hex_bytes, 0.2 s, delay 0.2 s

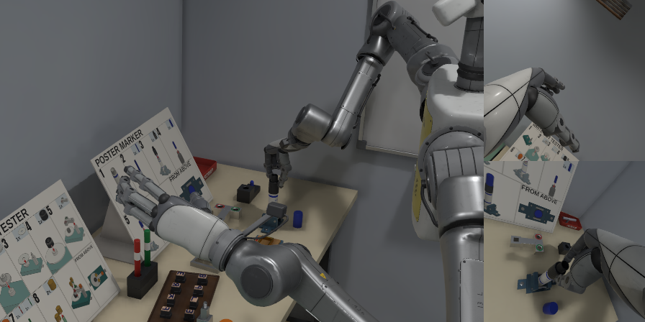R 129 936 1984, 0 100 0, -60 0 80, 9, tips 16 32 134, 17 67 135, 7 48 68, -11 46 60. L -101 556 1143, -37 -3 93, 85 38 35, 104, tips 9 10 133, 25 -112 135, 7 -113 135, -11 -113 131. Base. Camera 1069, 2 41 91, 100 -4 0

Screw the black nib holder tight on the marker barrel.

7DE80C801800800800FFF800800800800800800800800800800800800800800800800800800000800800800800800800800800800800800800801802803
